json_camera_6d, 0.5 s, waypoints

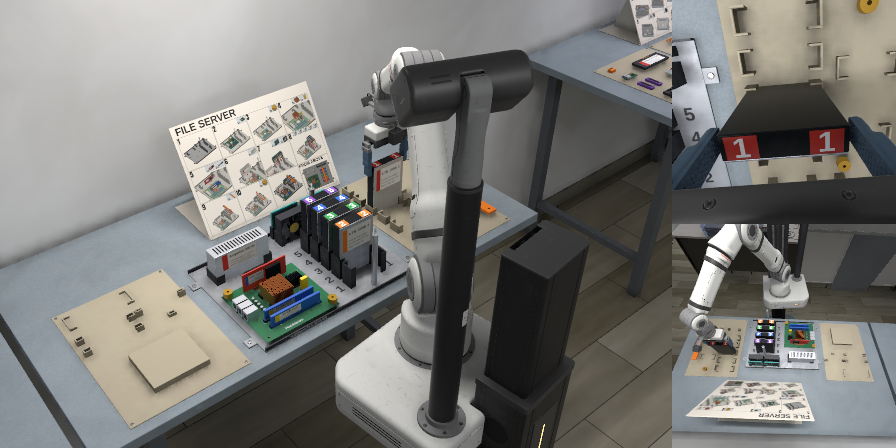R 129 -158 2016, 1 81 59, 79 -37 49, 110. Base. Camera 1208, -1 -80 -59
{"arm": {"position": [0.129, -0.158, 2.016], "rotation": [-0.617, -0.457, 0.640, 0.787, -0.373, 0.492], "gripper": 0.110}, "base": [0.000, 0.000, 0.000]}

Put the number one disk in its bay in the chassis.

{"arm": {"position": [0.129, -0.155, 2.019], "rotation": [-0.617, -0.462, 0.637, 0.787, -0.375, 0.491], "gripper": 0.066}, "base": [0.000, 0.000, 0.000]}
